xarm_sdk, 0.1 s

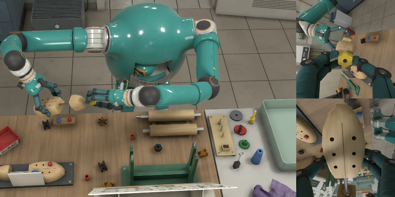R 351 -433 204, 19 43 -88, -91 41 0, 69, tips 0 -45 145, 12 43 146, -12 39 146. L 426 -279 289, -39 -80 -46, -7 52 -85, 27, tips 0 23 146, 12 -22 146, -12 -20 146. Base. Camera 1357 -287 1408, -63 14 -77, 17 98 5
right.set_servo_cartesian([351.0, -433.0, 204.1, 179.8, 28.2, -114.3])
right.set_gripper_position(462)
right.move_thumb(0.0, -45.0, 145.2)
right.move_index(11.5, 42.5, 146.5)
right.move_middle(-11.5, 38.6, 146.3)
left.set_servo_cartesian([425.9, -278.5, 288.9, -118.3, -15.0, 162.1])
left.set_gripper_position(181)
left.move_thumb(0.0, 22.9, 145.9)
left.move_index(11.5, -22.0, 146.5)
left.move_middle(-11.5, -19.9, 146.2)
base.move(0.0, 0.0, 0.0)

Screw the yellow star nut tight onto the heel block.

right.set_servo_cartesian([350.8, -433.0, 205.1, 179.9, 28.3, -114.3])
right.set_gripper_position(364)
right.move_thumb(0.0, -14.3, 139.2)
right.move_index(11.5, 17.9, 142.4)
right.move_middle(-11.5, 13.9, 141.3)
left.set_servo_cartesian([424.2, -280.2, 287.8, -118.3, -15.0, 162.1])
left.set_gripper_position(77)
left.move_thumb(0.0, 16.3, 143.9)
left.move_index(11.5, -17.5, 145.5)
left.move_middle(-11.5, -15.9, 145.2)
base.move(0.1, 0.1, 0.0)
